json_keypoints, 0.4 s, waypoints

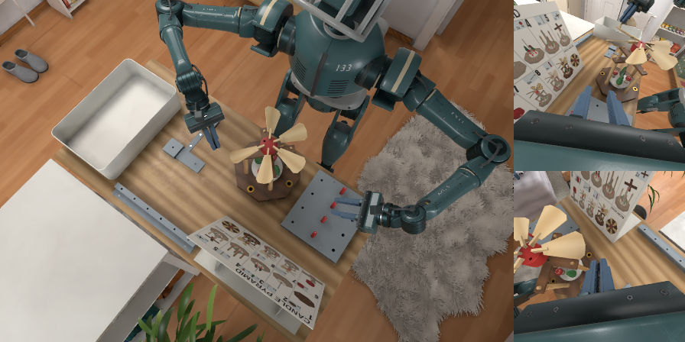R 460 -190 1084, 37 54 -76, 83 -56 1, 5. L 454 228 1069, 14 -87 -47, -99 -17 1, 29. Base. Camera 801 152 2078, -31 -17 -94, -48 88 -1
{"right": {"points": [415.3, -254.1, 1175.5, 449.5, -183.0, 1084.3, 470.1, -196.7, 1084.7]}, "left": {"points": [436.6, 332.3, 1126.1, 429.8, 224.0, 1069.3, 478.0, 232.2, 1069.0]}, "base": [0.0, 0.0, 0.000]}

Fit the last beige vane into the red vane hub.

{"right": {"points": [374.5, -183.8, 1204.6, 384.9, -106.1, 1113.2, 404.1, -111.3, 1113.1]}, "left": {"points": [436.6, 332.0, 1126.1, 429.8, 223.8, 1069.3, 478.0, 231.9, 1069.0]}, "base": [-0.1, -0.1, 0.000]}
